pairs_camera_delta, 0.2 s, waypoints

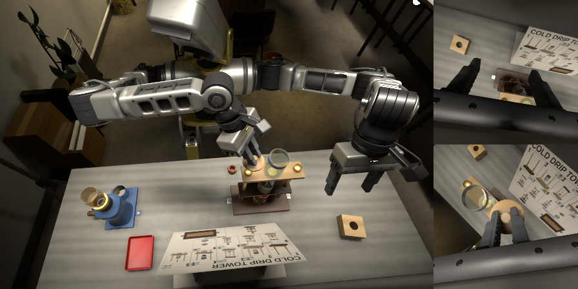R 95 33 548, 45 66 61, -50 75 -44, 16. L 303 99 495, 5 78 63, -100 8 -3, 78. Base. Camera 1705, -2 -52 -86

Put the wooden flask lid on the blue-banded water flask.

R: position x=+75 y=-26 z=+14 rotation rx=-0.1 ry=-2.4 rz=-4.3 grip=-16 | L: position x=+0 y=-1 z=+1 rotation rx=+0.0 ry=+0.0 rz=+0.1 | base forward=+0 left=+0 turn_left=+0.0
